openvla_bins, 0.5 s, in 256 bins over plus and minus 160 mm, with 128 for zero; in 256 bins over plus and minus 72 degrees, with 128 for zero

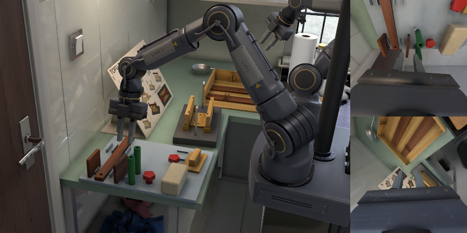R 362 -291 1687, -43 60 67, 42 79 -44, 29. L -156 69 1311, -13 97 22, 93 20 -32, 26. Base. Camera 1598, 3 -89 -45

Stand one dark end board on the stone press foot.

128 128 128 128 128 128 67 122 150 132 124 129 129 60 128 128 128
